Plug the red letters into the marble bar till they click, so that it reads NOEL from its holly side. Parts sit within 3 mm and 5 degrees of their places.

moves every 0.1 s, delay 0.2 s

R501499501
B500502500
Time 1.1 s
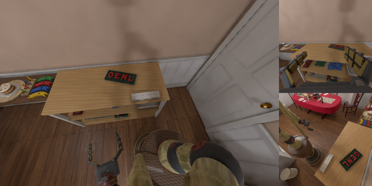C560 R451640261464514592593506536132e516538220

B500506500
B499513500
R500499501 B498520500
B498526500
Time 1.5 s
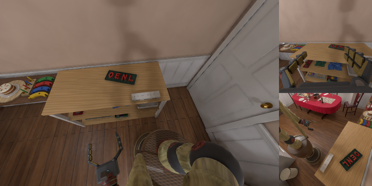C560 R450640261464514592593506536132e515538220

B498532499
B497537499
B497542499
B497546500
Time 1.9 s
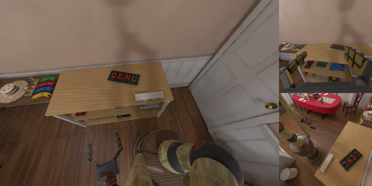C560 R450641261464514592593505536132e515538220

B496549500
B496551499
B496552499
B496553499
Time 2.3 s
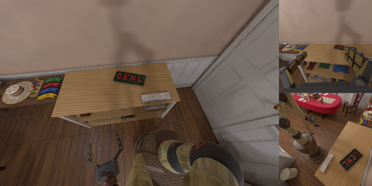C560 R450640261464514592593505536132e516538220

B496553499
B496552499
B497550500
B497547500
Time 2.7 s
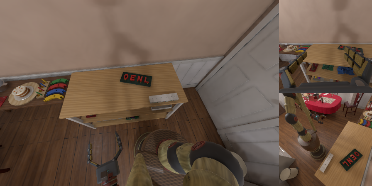C560 R451640261464514592593505536132e517538220

B497543500
B497538499
B497533499
B498527499
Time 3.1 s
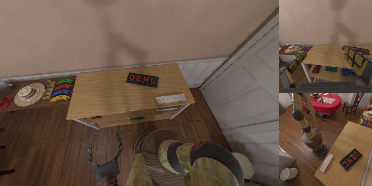C560 R451640261464514592593505536132e517538220

B498521500
B499514500
B499507500
hold
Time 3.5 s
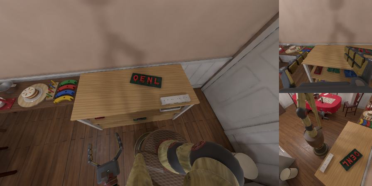C560 R451640261464514592593505536132e518538220

hold
hold
hold
R500499501499500500460
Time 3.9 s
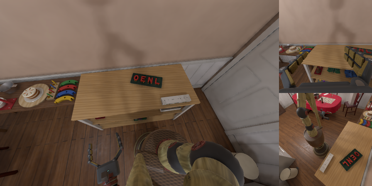C560 R451640261464514592593506536132e516538220

R502498498497502503460
R504496493494503506460
R505493487491505510500
R506491482487508513500
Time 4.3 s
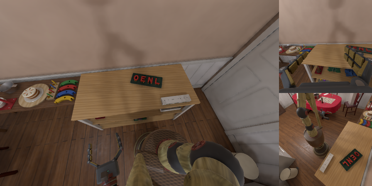C560 R451640260465516592594510533131e518537220

R507490476482511516460
R509488470479513519460
R512486464477514521460
R515484461476515520460
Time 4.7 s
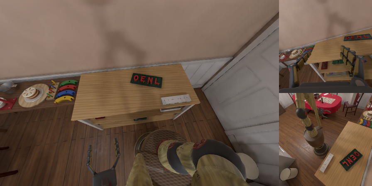C560 R454637251472530591592536516100e526533223

R518483459475516519460
R521481457474516517460
R526480454473514514460
R532477452471512511500
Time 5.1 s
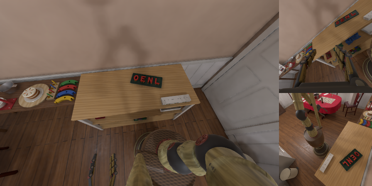C560 R460631234479554582578559481063e537529229

R540476454470508507500
R546476458470503502500
R552477464470495498500
R554478469472487495500
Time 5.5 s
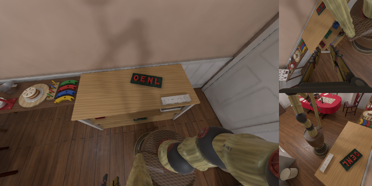C560 R475622215480579557568553450033e555526245

R556479476474480494500
R555481483477476494500
R555482492479473494500
R555482499482471494500
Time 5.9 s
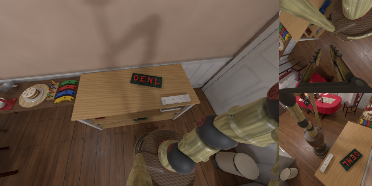C560 R495614205476595520583531454033e574532272

R557481509484471494500
R557481518486473494500
R549482525489481494500
R541484529494489494500
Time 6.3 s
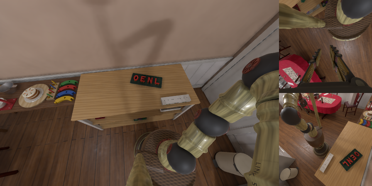C560 R517607207481597489597518484033e593549297

R531487527498498494500
R522490526501505494500
R514492526503510493500
R509492526505514493500
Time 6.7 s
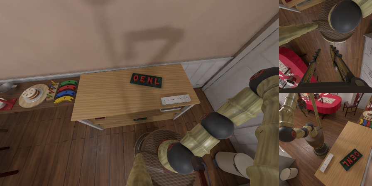C560 R530602219488598481599510489033e617562291

R506493525506517493500
R503495527507519494500
R500496528507520494500
R498496529508521494500
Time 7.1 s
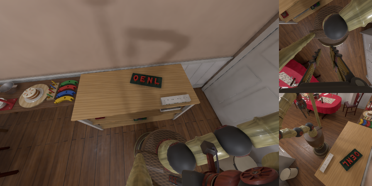C560 R534600229493599489595503469033e632563263

R497496530508521495500
R497498532508521495500
R497499534508521495500
R497501536508521494500
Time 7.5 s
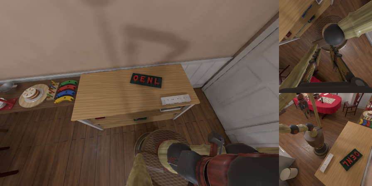C560 R533599241498600499582501443033e632560232

R496502539508520495500
R497505543508519495500
R498508546507518495500
R500511549506516495500
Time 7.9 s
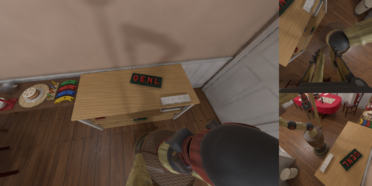C560 R532600256506600507564502423033e618553206

R500514553505515495500
R501518559504512495500
R503523564503509495500
R505527565501505495500
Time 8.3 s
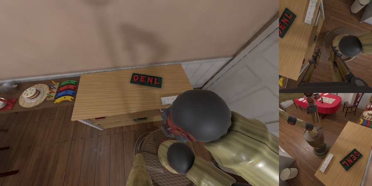C560 R532605276514599510547503412033e593543194

R505529564498501495500
R506531563495497495500
R507533563493494495500
R507534562492491496500
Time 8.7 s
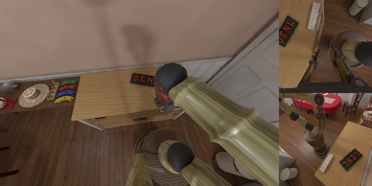C560 R534616301520598505544496410033e567530207

R507534560491489496500
R507533558491488497500
R507533558491487498500
R508534558491487500500
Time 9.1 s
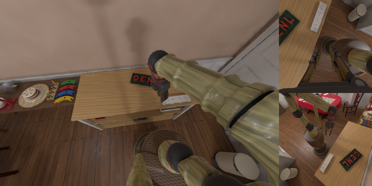C560 R536628322525597496553483417033e554525229

R508535558492487501500
R508535558493488503500
R508535557495488504500
R508536557496489506500
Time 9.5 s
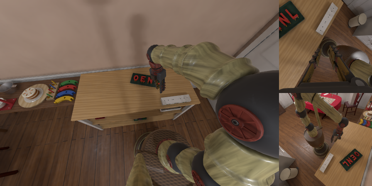C560 R538642345526596486566472430033e544528261

R508537556497490507500
R509538556498490508500
R509538555500490509500
R510538555501490509500
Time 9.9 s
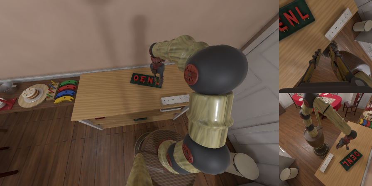C560 R541658371518597482579475444033e542540293

R510537555501490509500
R509538555502489509500
R509539554503488508500
R510540553504487507500
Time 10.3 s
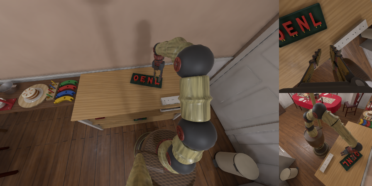C560 R543673394508598484588485456033e544555313

R509540552505487507500
R508543550505487506500
R507545544505488505500
R505543533505491503500
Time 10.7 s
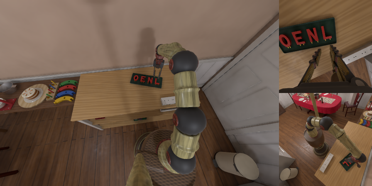C560 R546687412502599488595494469033e547568325

R504536520504494502500
R503525509
R503517503502498501500
R502508500
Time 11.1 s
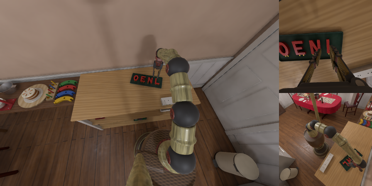C560 R547705425499600492598499480033e549587336

hold
hold
hold
hold
hold
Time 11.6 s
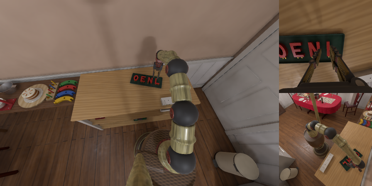C560 R547707425498600493598500481033e549589337

R501497498
R501496497
hold
hold
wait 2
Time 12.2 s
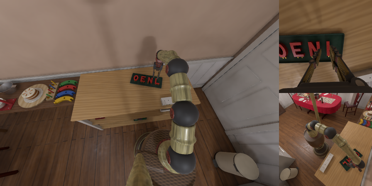C560 R548707425499600493598500481033e549588337

R503504495
R506510492500501500500
R507518490500502500500
R506521492
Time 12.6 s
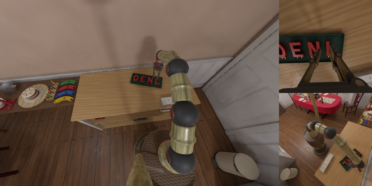C560 R548708424499600493598500481033e549588337

R504521494
R502517497501500500500
R501511498
R500507498
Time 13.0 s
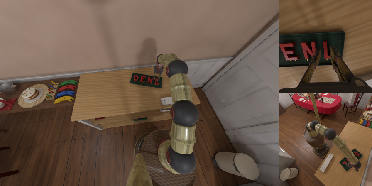C560 R550718422498600493598500479033e550592338

R501503498
hold
R501498499
hold
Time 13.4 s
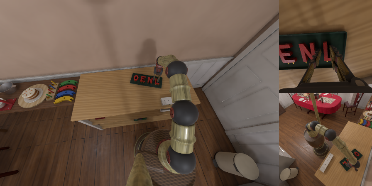C560 R550720422499600493598500479033e551593338

hold
hold
R500498498500500500467
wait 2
R501498499
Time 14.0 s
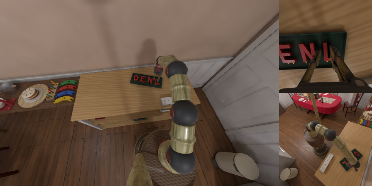C560 R550720422499600493598500479033e550593338

hold
hold
hold
hold
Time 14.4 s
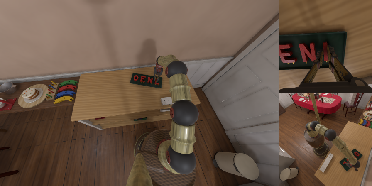C560 R550720422499600493598500479014e550593338

hold
hold
hold
hold
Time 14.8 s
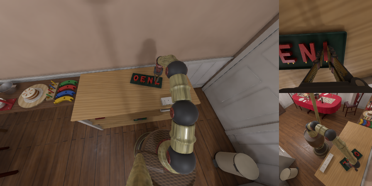C560 R550720422499600493598500479013e550593338

R501491498
R501484498500501500500
R502479499499505501500
R503482498496511503500
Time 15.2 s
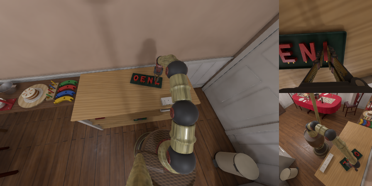C560 R550718422499600494598500479013e551591337

R508487496493520505500
R512491493489528507500
R517491490487536508500
R520491486484540509500
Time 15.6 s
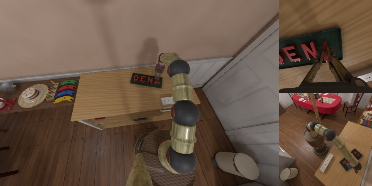C560 R553712421490599486589502455013e555592338

R522490484483542509500
R523491482482541509500
R524491482481541509500
R525491481480541509500
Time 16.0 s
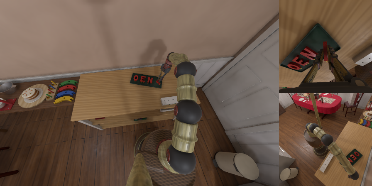C560 R560709415468592476551496414013e567597339

R526492480479540509500
R526492479478539509500
R526492478477539509500
R526491477476538510500
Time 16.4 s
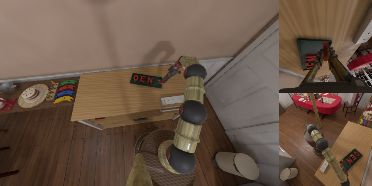C560 R570707408443579477500472404013e581599337

R526491477476537511500
R526492477475536512500
R526492477475536512500
R525493476475535513500
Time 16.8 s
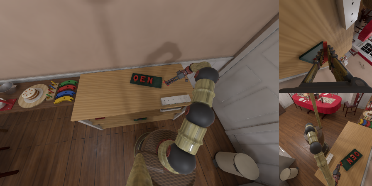C560 R580704399423563489461440430013e596599330

R525492475475534514500
R524492475474533515500
R524492475474533517500
R523492476475532518500
